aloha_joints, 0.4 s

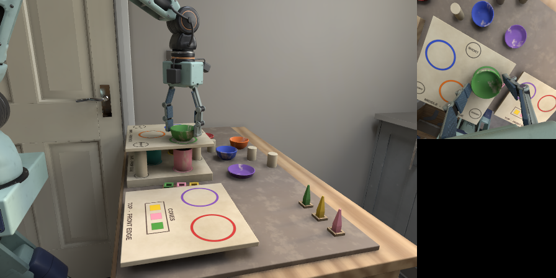R joints -4 17 11 102 -4 62 -26, 476 103 162, 0 0 -100, 68 -73 0, 87. Torso joints 328. Base. Camera 331 -643 366, 27 92 -30, 96 -28 2
[-0.066, 0.290, 0.195, 1.783, -0.067, 1.078, -0.461, 0.63, 0.328, 0.000, 0.000, 0.000]

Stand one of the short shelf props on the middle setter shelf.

[-0.071, 0.282, 0.198, 1.745, -0.065, 1.124, -0.458, 0.59, 0.328, 0.000, 0.000, 0.000]
